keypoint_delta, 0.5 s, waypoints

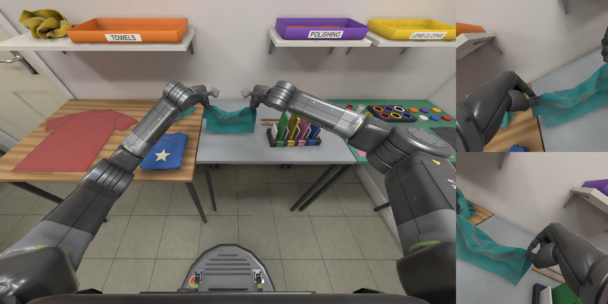R 105 389 573, -21 92 34, 0 -34 94, 0, tips 16 39 123, 16 54 124, 7 45 63, -10 43 56, -22 42 51. L -90 389 572, 21 92 33, 0 34 -94, 0, tips 15 -40 126, 16 -54 126, 6 -45 63, -10 -43 56, -22 -42 51. Base. Head 0 47. Camera 564, 0 78 63, 100 0 0

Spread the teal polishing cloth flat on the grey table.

R501498491500501500500501500t500508497i501493497m500499500r500500500l500500500 L499498491501501499501501499t501483494i503518493m500500500r499501500l501501500
